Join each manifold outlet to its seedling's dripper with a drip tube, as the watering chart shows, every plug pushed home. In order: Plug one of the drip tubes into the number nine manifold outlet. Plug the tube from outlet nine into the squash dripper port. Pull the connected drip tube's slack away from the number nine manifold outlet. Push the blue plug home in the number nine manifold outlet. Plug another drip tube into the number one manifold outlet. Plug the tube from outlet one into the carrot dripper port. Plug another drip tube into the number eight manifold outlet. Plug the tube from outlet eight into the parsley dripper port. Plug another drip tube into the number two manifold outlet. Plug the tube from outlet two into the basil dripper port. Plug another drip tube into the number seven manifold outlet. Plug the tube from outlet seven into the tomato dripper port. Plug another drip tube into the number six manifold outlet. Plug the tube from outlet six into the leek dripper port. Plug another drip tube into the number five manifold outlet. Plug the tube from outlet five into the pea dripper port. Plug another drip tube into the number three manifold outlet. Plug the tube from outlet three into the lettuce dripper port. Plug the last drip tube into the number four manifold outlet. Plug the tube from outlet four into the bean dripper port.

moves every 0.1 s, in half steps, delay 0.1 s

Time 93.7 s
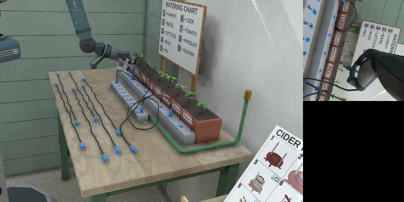C523 R488598570577547457554489583002t518534606i519557607m506545562e401489563

R528614464488502492500
R511612484495502497500
R503598493
R502580498
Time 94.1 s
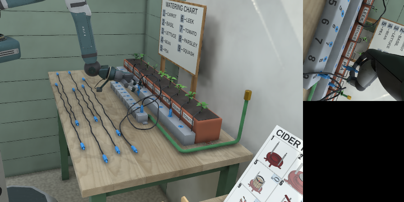C523 R493623563578540451555493583002t518534606i519557607m506545562e415515560

R502558498
R502538500t501509496i501492496
R500520500t501506498i501495498
hold
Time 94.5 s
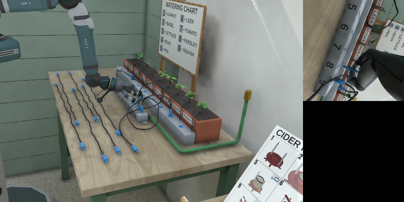C523 R494631562578540451556493583002t518534606i518557608m506545562e417523560

Rt501506497
hold
hold
hold
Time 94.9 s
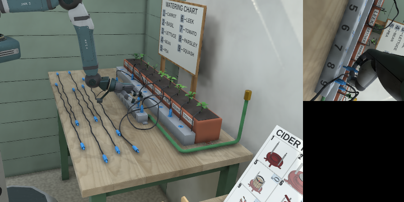C523 R494631562578540451556493583002t518534607i519557608m506545562e418523560

hold
R500502500500500500500
hold
hold
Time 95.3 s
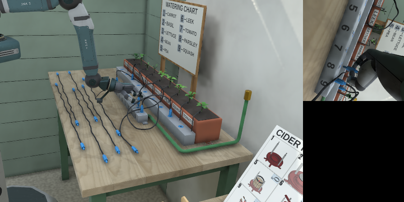C523 R494631562578540451556493583002t518534606i519557608m506545562e418523560

hold
hold
hold
hold
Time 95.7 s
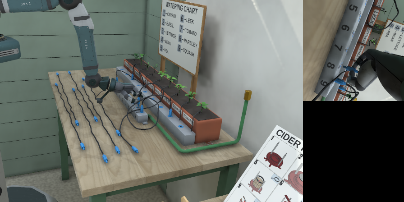C523 R494631562578540451556493583002t518534606i519557608m506545562e418523560

hold
hold
hold
hold
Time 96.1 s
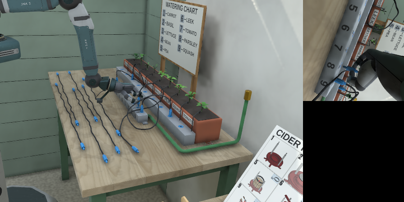C523 R494631562578540451556493583002t518534606i519557608m506545562e418523560

hold
hold
hold
hold
